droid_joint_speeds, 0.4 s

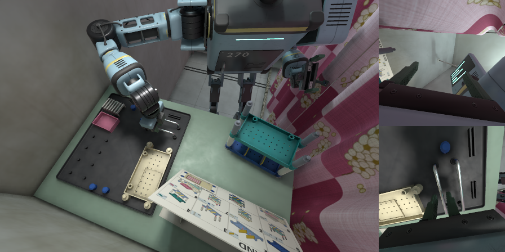R joints 125 78 -106 120 -90 85 -31, 401 -395 75, -1 0 -100, -95 31 1, 22. L joints -24 4 3 143 -12 51 105, 252 223 224, 55 -24 80, -81 9 58, 110. Torso joints 429. Base. Camera 741 -231 741, -46 -4 -89, -2 100 -3

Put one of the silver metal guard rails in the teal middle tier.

[-0.11, 0.00, -0.04, 0.00, -0.10, -0.12, 0.01, 0.80, 0.00, 0.00, 0.00, 0.00, 0.00, 0.00, 0.00, 0.00, 0.000, 0.000, 0.000, 0.000]
